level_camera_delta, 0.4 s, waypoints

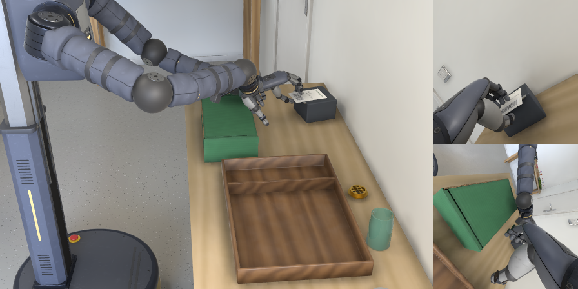R 116 836 1564, 48 88 4, -25 9 96, 85, tips 15 -3 124, 21 97 126, 4 97 125, -13 97 121, -28 98 106. L 255 904 1829, 67 72 19, -69 69 -19, 28, tips 15 -25 124, 21 -68 125, 4 -68 125, -13 -69 121, -27 -71 110. Base. Camera 1786, -1 51 86, 100 2 0

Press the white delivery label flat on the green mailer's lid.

R500500500500500500501t500500500r500500500l500499500 L503502501500500500493t500495500i500504500m500504500r500504500l500505500 B500500500
